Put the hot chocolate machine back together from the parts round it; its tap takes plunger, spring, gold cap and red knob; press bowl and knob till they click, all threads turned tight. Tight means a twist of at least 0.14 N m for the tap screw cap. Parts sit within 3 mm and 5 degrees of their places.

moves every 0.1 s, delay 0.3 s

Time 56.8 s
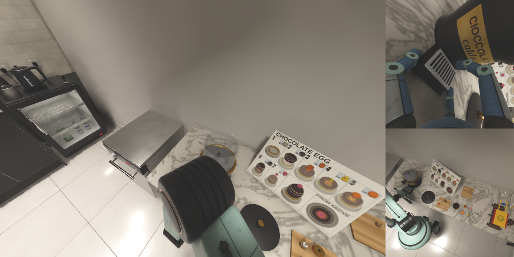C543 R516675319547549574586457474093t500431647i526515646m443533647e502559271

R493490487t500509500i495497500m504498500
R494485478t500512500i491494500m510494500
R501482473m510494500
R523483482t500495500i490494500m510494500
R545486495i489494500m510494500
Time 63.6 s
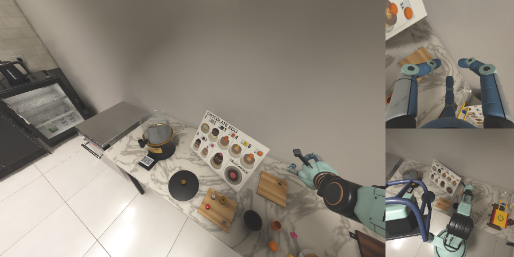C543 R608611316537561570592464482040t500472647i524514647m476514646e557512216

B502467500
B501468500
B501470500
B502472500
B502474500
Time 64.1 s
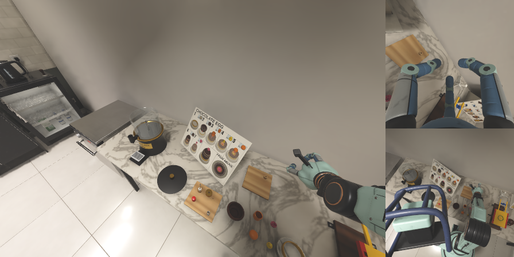C543 R608611316537561570592464482040t500472647i524514647m476514646e555512217

B501475500
B501477500
B501479500
B501481500
B501483500
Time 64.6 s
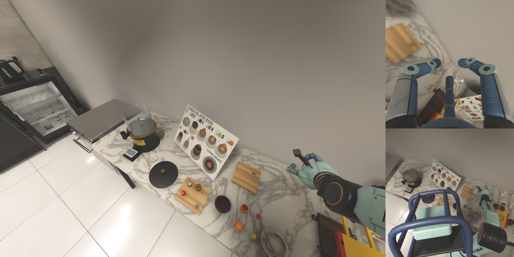C543 R608611316537561570592464482040t500472647i524514647m476514646e555512217

B501485500
B501487500
B501490500
B500492500
B500494500
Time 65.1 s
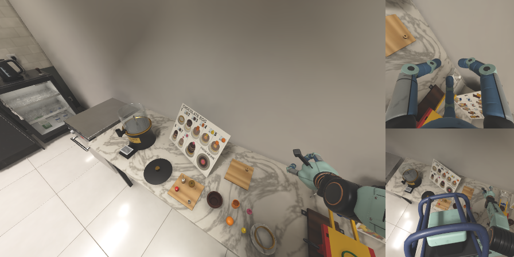C543 R608611316537561570592464482040t500472647i524514647m476514646e555512217

hold
hold
hold
hold
hold
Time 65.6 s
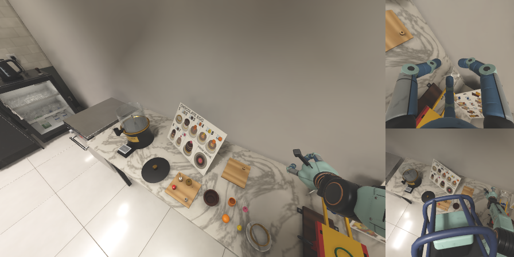C543 R608611316537561570592464482040t500472647i524514647m476514646e555512218

hold
hold
R501500500
R508503501498502501500
R517506502496503502500
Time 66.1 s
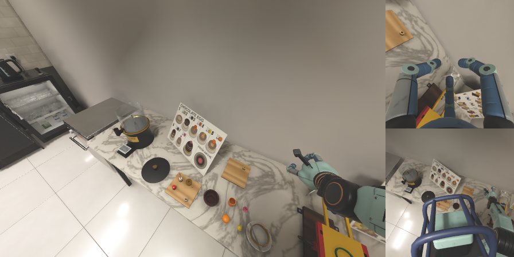C543 R608611316538561570592464482040t500472647i524514647m476514646e555512217

R530510504493505503500
R540514505490508505500
R548518506486509509500
R553520506484510511500
R554521505483510512500
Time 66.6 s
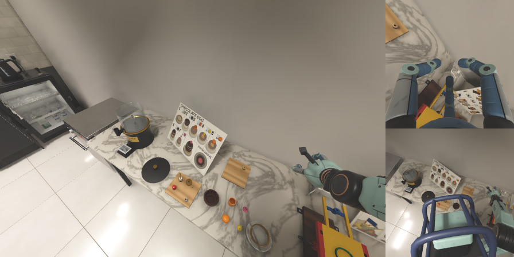C543 R620616317539569560592467478040t500472647i524514647m476514646e560515225

R550521505484508512500
R547522505485507511500
R543522505486507511500
R541523505488507510500
R539523505491506509500
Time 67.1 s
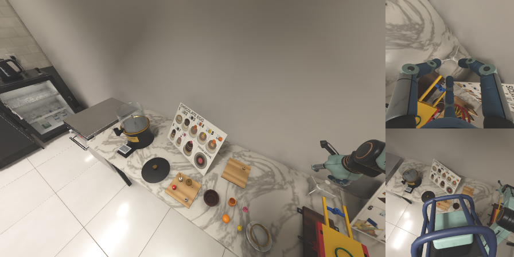C543 R645627319529590533594480472040t500472647i524514647m476514646e576524240

R535525505493505508500
R532527504494504506500
R525527503496502504500
R518526502497501502500
R509521502499501501500
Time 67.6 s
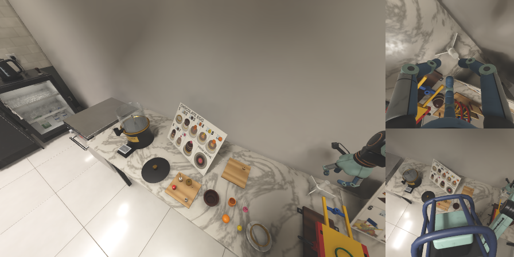C543 R665640321514598512593491465040t500472647i524514647m476514646e596547255

R502515501
R500507500
hold
hold
hold
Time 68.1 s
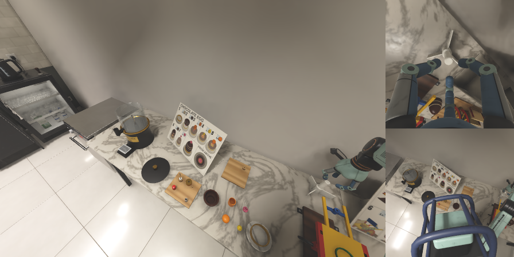C543 R672652321511599509593493463040t500472647i524514647m476514646e605562260

hold
R500505503
R501510505
R501515504
R501517502
R500515501
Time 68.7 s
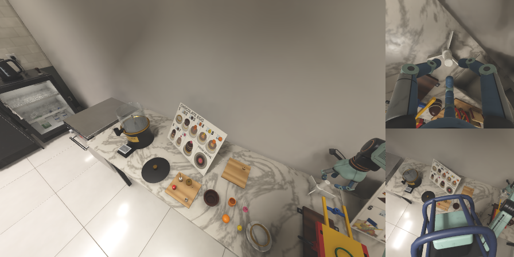C543 R672654322511599509593493463040t500472647i524514647m476514646e606564261

R500511500
hold
R500502500
hold
Rt500506500i495497500m504498500
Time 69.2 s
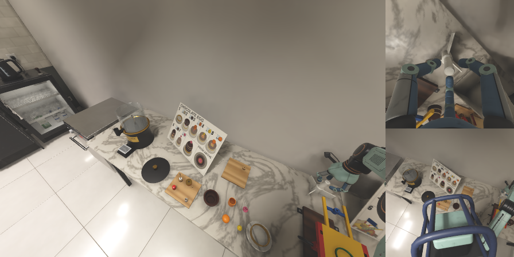C543 R672661323511599509593493463040t500472647i524514647m476514646e607567262

hold
Rt500506500m504498500
Rt500506500i495497500m504498500
Rt500506500i495497500m504498500
Rt500506500i495497500m504498500
Rt500506500i495497500m504498500
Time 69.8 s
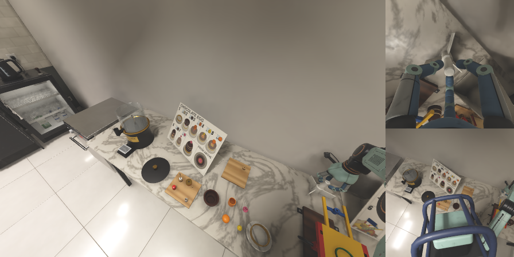C543 R672661323511599509593493463030t500478647i520511647m479512646e607567262

Rt500506500i495497500m504497500
Rt500500499i495497500m500500499
Rt500509495i490494494m510494494
Rt500516491i480489487m520488488
Rt500518491i481489486m521488488
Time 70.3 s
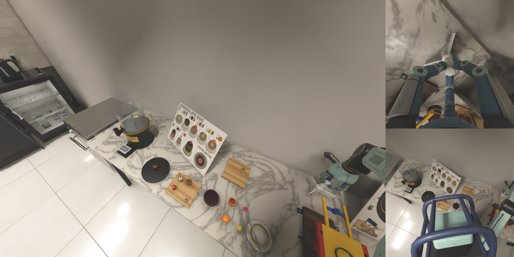C543 R672661323511599509593493463019t500485648i514508648m483510647e607567262

Rt500516492i482490488m519489489
hold
hold
R500492500
R498482500
R492470500500499500500
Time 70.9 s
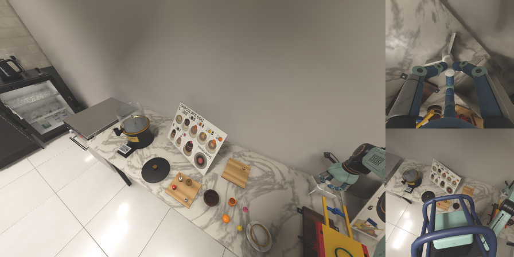C543 R672661323511599509593493463016t500486646i512508646m484510646e607567262

R484460501500498500500
R477455501500497500500t500517491i480488486m521487487
R472453500499496500500t500519489i478486484m524485485
R469455500499495500500t500521488i475485482m526484483
R468455501500495500500
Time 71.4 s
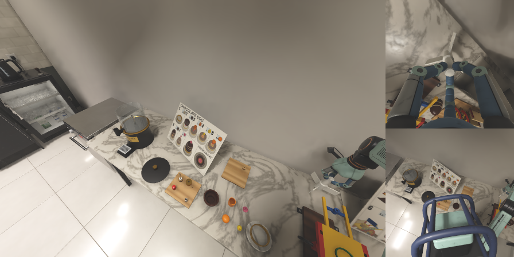C543 R667646323511599509593493465016t500486646i512508646m484510646e600555259

R467455501500495501500
R466455502499494501500
R466457501499493501500
R465457501500493501500
R464457501500494500500
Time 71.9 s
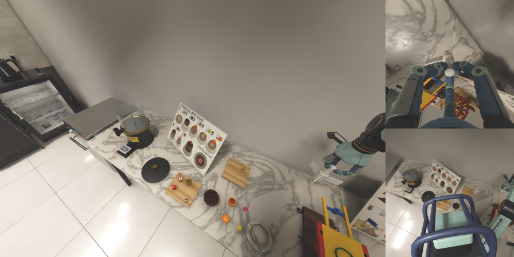C543 R651623324511599510596493473015t500486646i512507646m484509646e590540254

R464457502500494500500
R463458502500494501500
R463458502499494501500
R465460501499495500500
R467463501500496500500
